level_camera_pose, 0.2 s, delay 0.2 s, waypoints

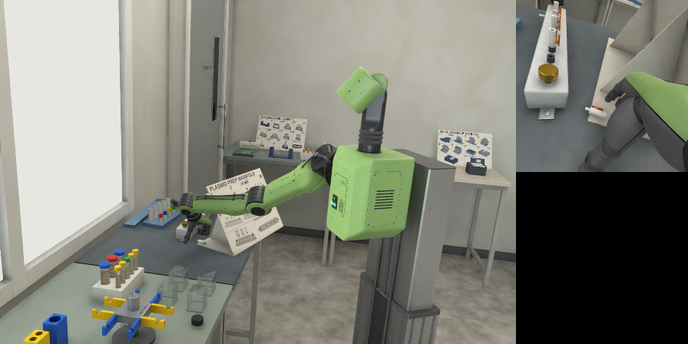R -213 758 1773, -18 97 15, 64 0 77, 72, tips 15 -12 123, 15 106 123, 6 43 74, -10 40 66. Base. Camera 803, 1 25 97, 100 -6 0
R447689693482597515564500577072t500500500i500500500m500500500r500500500 B500500500

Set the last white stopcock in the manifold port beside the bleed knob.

R447689693482597514563500577048t500516500i500481497m500500499
